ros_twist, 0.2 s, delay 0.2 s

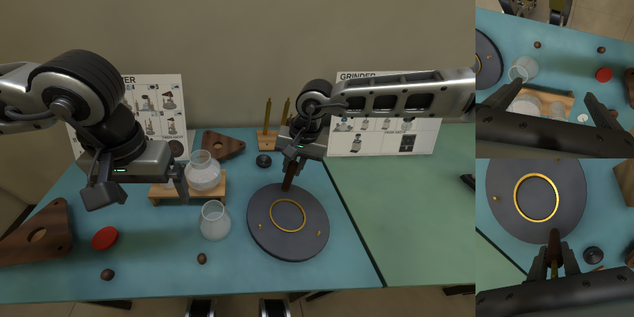R 442 -150 119, 0 0 -100, 36 93 0, 24. L 301 160 204, 0 0 -100, 0 100 0, 110. Base. Head 0 46. Camera 120 0 496, 69 0 -72, 0 -100 0

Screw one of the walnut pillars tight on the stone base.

right_twist: {linear: {x: -0.001, y: -0.002, z: -0.001}, angular: {x: 0.00, y: 0.00, z: -2.13}}
right_gripper: {position: 0.000}
left_twist: {linear: {x: 0.000, y: 0.000, z: 0.000}, angular: {x: 0.00, y: 0.00, z: 0.00}}
left_gripper: {position: 0.110}
cmd_vel: {linear: {x: 0.000, y: 0.000}, angular: {z: 0.00}}
head: {pan: 0.00, tilt: 0.00}
